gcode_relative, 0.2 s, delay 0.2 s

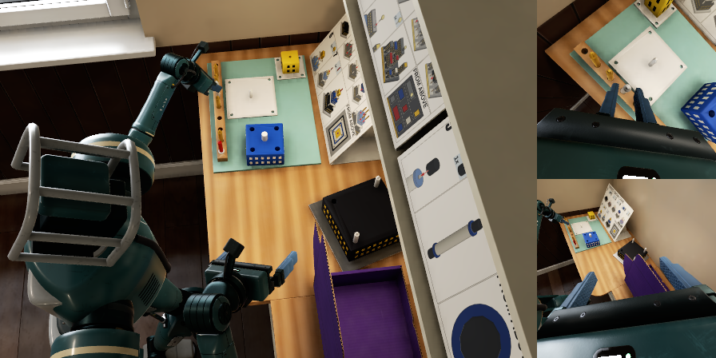R 364 -61 516, 46 69 -56, 89 -32 33, 110. L 256 695 93, 45 32 -83, 58 -81 1, 28. Base. Camera 357 -547 1623, 2 51 -86, 100 -7 -1

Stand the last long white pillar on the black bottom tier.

T2 G91 G1 X2.6 Y2.5 Z-5.2 A-0.1 B-0.1 C-0.1 S8.8
